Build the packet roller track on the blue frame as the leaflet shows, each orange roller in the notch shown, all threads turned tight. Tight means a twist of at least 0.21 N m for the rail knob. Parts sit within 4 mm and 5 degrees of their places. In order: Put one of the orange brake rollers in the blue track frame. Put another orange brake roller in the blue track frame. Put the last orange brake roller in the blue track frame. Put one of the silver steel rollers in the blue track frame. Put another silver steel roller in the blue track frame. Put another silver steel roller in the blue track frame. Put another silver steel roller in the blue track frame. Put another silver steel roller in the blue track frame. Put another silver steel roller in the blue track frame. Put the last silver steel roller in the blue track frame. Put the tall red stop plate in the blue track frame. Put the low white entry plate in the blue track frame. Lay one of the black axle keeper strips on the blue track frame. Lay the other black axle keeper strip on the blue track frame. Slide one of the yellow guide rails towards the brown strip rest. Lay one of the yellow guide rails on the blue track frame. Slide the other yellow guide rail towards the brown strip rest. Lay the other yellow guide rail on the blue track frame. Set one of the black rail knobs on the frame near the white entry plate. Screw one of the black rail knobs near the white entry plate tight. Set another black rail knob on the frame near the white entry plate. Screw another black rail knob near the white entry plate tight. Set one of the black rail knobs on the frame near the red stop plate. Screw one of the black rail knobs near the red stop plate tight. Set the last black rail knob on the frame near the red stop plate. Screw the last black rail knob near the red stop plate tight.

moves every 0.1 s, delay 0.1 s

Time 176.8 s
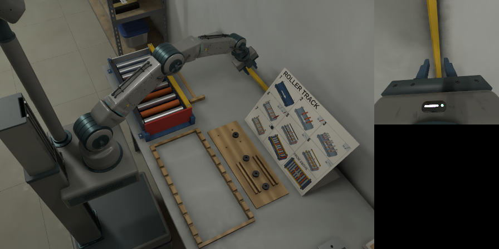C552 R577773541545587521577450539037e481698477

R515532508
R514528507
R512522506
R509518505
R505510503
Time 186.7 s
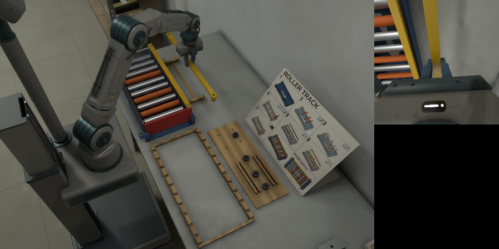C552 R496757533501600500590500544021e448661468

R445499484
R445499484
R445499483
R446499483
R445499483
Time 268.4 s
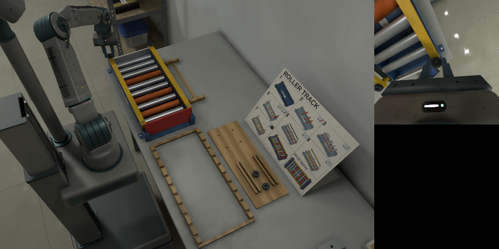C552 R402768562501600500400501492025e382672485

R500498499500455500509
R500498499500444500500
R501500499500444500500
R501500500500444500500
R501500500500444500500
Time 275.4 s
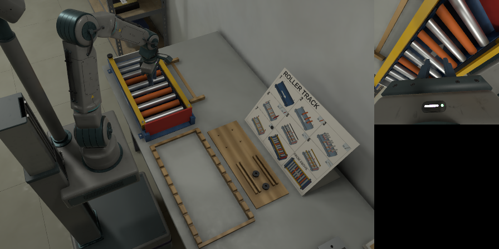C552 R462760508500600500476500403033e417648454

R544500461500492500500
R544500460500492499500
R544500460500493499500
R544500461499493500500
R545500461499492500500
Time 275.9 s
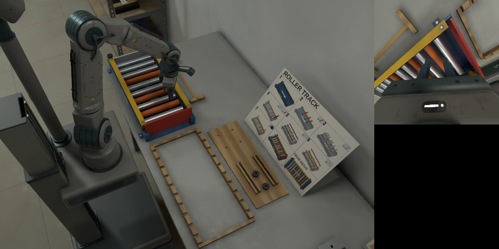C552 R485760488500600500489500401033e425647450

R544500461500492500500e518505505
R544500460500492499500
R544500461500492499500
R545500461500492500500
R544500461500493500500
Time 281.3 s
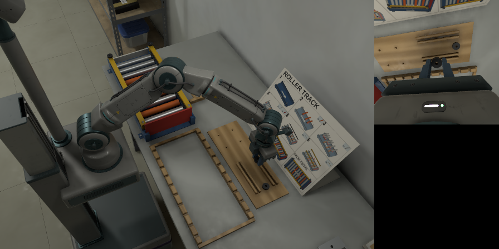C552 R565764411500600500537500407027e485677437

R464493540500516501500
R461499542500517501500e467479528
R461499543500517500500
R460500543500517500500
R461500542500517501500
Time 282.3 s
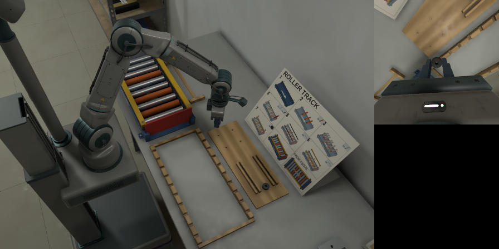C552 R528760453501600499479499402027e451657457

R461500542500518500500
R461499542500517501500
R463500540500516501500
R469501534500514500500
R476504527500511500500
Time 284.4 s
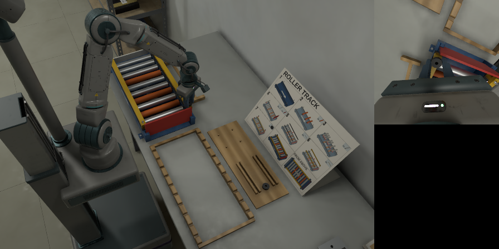C552 R501767482501600500441500419027e433654465

hold
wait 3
R500500500500521500500e495504509
R500500500500543500500
R500500500500555500500
R500500500500555500500
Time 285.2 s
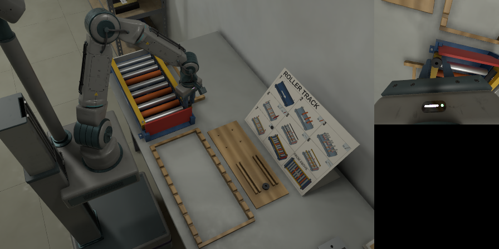C552 R501767482501600499421500439027e431656468

R500500500500555500500e489511523
R500500500500555500500
R500500500500555500500
R500500500500547500510
R500500499500510500506
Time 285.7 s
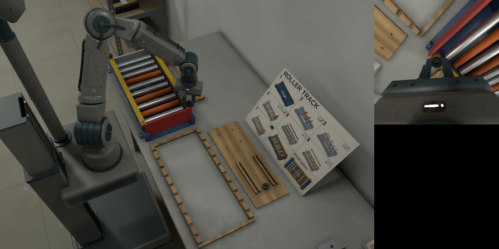C552 R501767482501600499405501531027e426661479

R500500499500469500500
R500500499500446500500
R500499500500441500500
R500500500500440500500e510490480
R500500500500440500500
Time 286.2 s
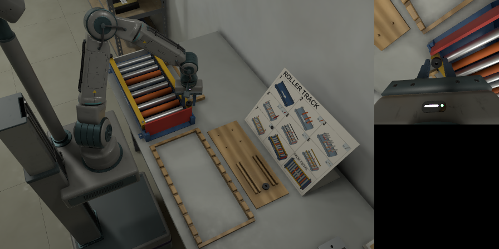C552 R501767482501600499401501489033e429658474

R500500500500441500500
R500499500500449500486
R500499500500487500500
R500500500500530500500
R499500500500554500500
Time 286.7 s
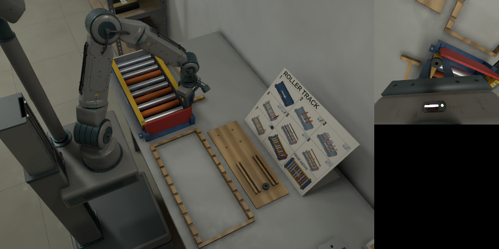C552 R501767482501600500434500425027e432655467

R499500500500559500500e488511523
R500500500500560500500
R500500500500560500490
R500500500500559500500
R500500500500551500510
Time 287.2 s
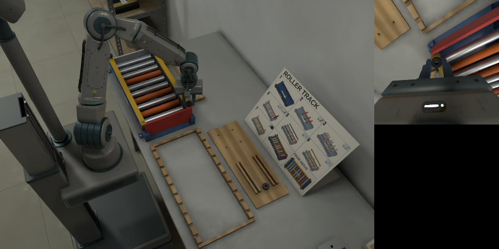C552 R501767482500600499402501518026e426661479

R500500500500513500506
R500500499500470500500
R501500498500446500500
R500500499500441500500e510488479
R500500501500440500500
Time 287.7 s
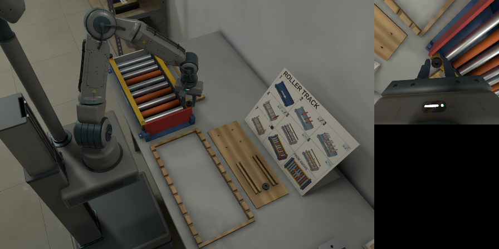C552 R501767482500600499400500510032e428659476

R500499500500441500500
R501499500500441500500
R500500500500448500487
R500500500500487500500
R500500500500530500500
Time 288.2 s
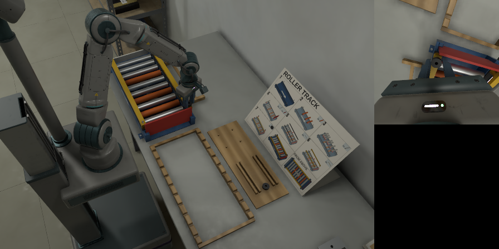C552 R501767482500600499439500420026e433655466

R499500500500555500500e489508520
R500500500500560500500
R500500500500560500490
R500500500500559500500
R500500500499559500500e487515526
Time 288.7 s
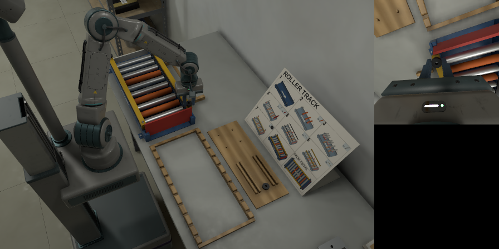C552 R501767482500600499401500487025e429658474

R500500500500552500510
R500500500500513500507
R500500499500470500500
R501500499499446500500
R500499499500441500500
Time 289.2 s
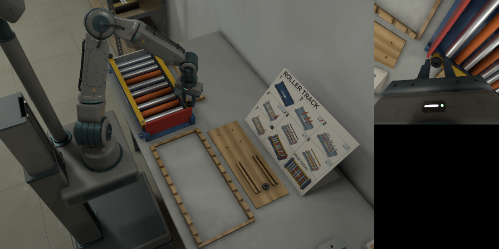C552 R501767482500600499405500530032e427661479

R500499500500440500500
R500499500500440500500e509491480
R500500500500441500500
R500500501500448500487
R500500499500486500500
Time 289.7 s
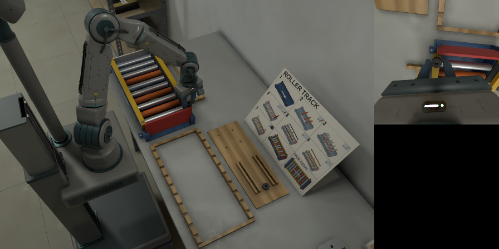C552 R501767482500600499426500432032e432655468

R500500499500527500500
R500500499500551500500e491507518
R500500499500556500500
R500500499500556500490
R500500499500555500500
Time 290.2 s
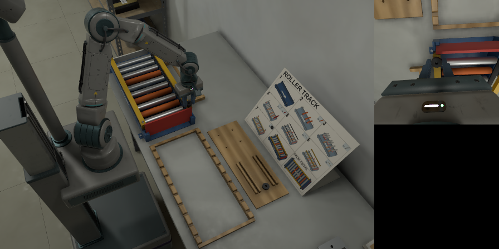C552 R501767482500600499408500461027e430657471

R500500499500555500500
R500500499499552500500e489515524
R500500499499534500500
hold
R500500499500502500500
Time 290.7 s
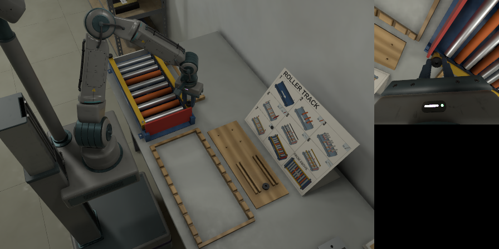C552 R501767482500600499411501546027e425662481

hold
R500500499500497500510
R500500499500479500506
R500500500500458500500
R500500501500447500500
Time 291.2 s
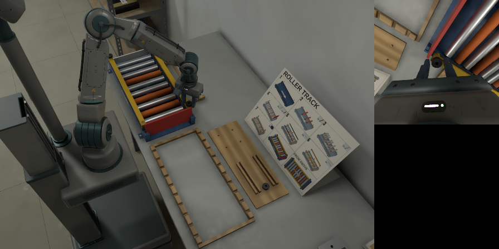C552 R501767482500600499407501537033e426662480

R500500500500445500500
R500500500500445500500
R500499500500445500500e509492483
R500499500500445500500
R500500500500453500486
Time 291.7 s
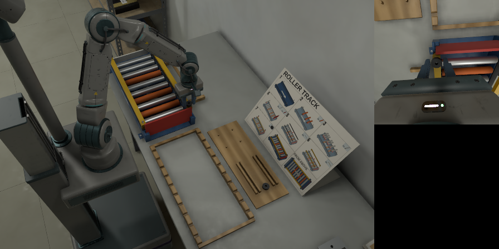C552 R501767482501600499422500438033e432655468

R500500500500490500500
R500500500500531500500
R500500500500555500500
R500500500500560500500e489510522
R500500500500560500500
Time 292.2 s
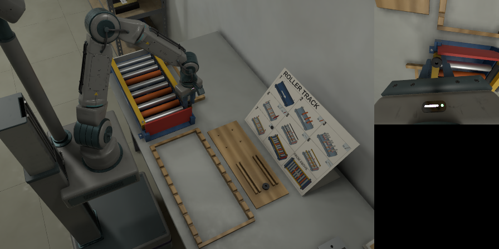C552 R501767482501600499415500447027e431656469

R500500500500559500500
R500500500500559500500e488515526
R500500500500551500510
R500500500500513500506
R500500500500470500500
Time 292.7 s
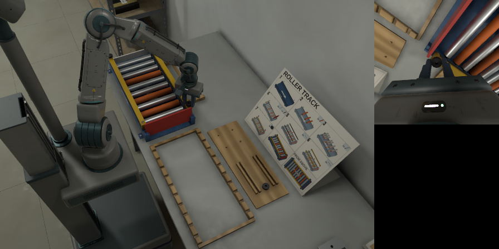C552 R501767482500600499413501549034e426662481

R501500498500446500500
R500500499500441500500
R500500500500440500500
R500499500500441500500
R500499500500441500500
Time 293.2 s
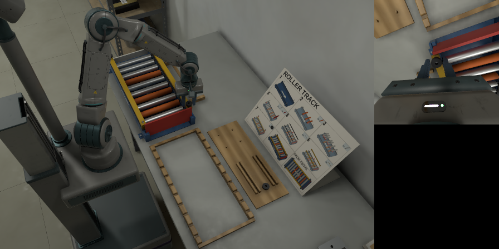C552 R501768482500600499409500458033e431656469

R500500500500449500486e507494486
R500500500500487500500
R500500500500530500500
R499500500500554500500
R500500500500559500500e488510521
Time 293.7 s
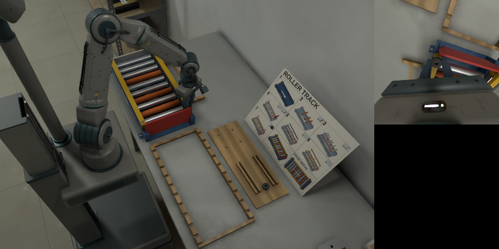C552 R501767482500600499427500431026e432655467

R500500500500559500490
R500500500500559499500
R500500500500559500500
R500500500500552500510
R500500500500513499507e496504508
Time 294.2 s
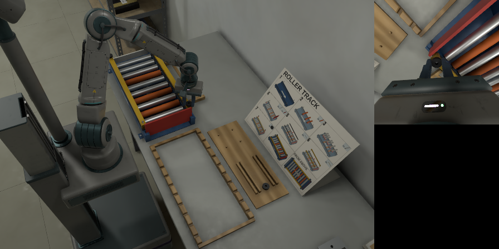C552 R501767482500600499404500528025e427661478

R500500500500470500500
R500500499500446500500
R501500499500441500500
R500500500500440500500
R500499500500441500500
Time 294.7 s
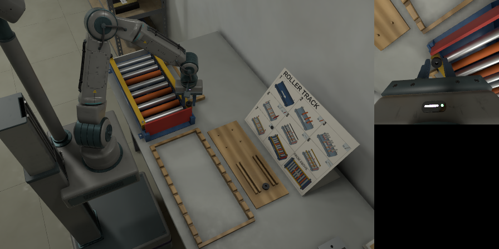C552 R501768482500600499401500489032e429658474

R500499500500441500500
R500500500500449500487
R500500500500487500500e501500498
R500500500500530500500
R500500500500554500500
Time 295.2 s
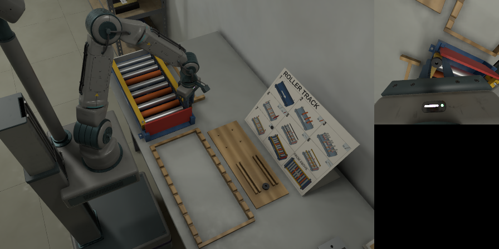C552 R501768482501600499440500420027e433654466

R500500500500560500500
R500500500500560500490e488511524
R500500500500559500500
R500500500500559500500
R500500500500552500510
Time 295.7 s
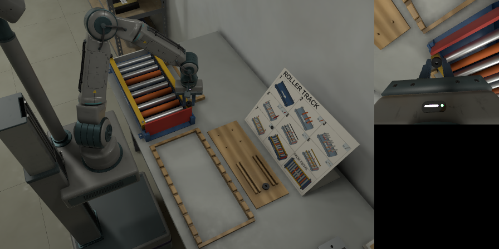C552 R501767482500600499400500508027e428659476

R500500500500515500506
R500500500500473500500
R500500499500450500500
R500500499500445500500
R500500500500445500500e509491481
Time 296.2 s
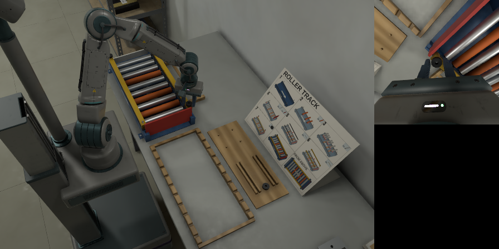C552 R501767482500600499401501514033e428659476

R500499500500445500500
R500499500500445500500
R500499500500448500500
R501500500500467500500
R500500500500487500500
